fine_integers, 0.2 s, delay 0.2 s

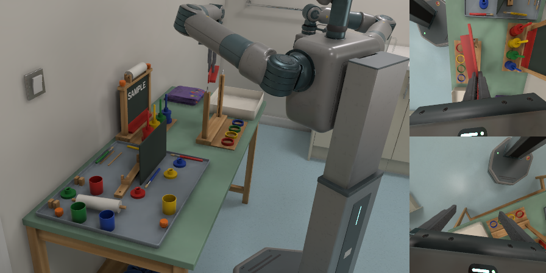R 424 -385 1109, 1 0 -100, 0 100 0, 128. L 672 -24 1094, -1 0 -100, 73 69 0, 5. Base. Camera -665 1206 1671, 66 -60 -46, -65 -76 6
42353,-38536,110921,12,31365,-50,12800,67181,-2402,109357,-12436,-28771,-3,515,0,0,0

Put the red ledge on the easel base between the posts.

42323,-38509,110944,10,31363,-31,12800,67458,-6381,105568,-15137,-27547,94,31,-4,-12,2
